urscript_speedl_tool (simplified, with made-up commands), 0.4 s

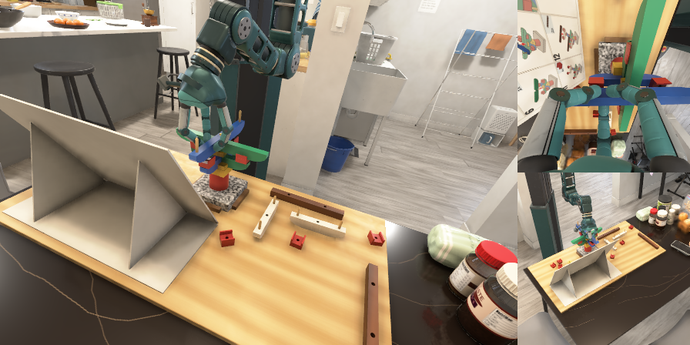R -84 262 514, 9 100 0, 77 -7 64, 16, tips 0 -13 149, 11 7 149, -20 11 152. Base. Camera 444, 6 54 84, 99 -12 0

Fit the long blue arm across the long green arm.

speedl(in_tool([0.007, -0.005, 0.002, 0.00, 0.00, 0.00]), a=5)
rq_move(253)
set_thumb([0.000, 0.000, 0.000])
set_index([0.000, 0.000, 0.000])
set_middle([0.000, 0.000, 0.000])
set_base([0.000, 0.000, 0.000])
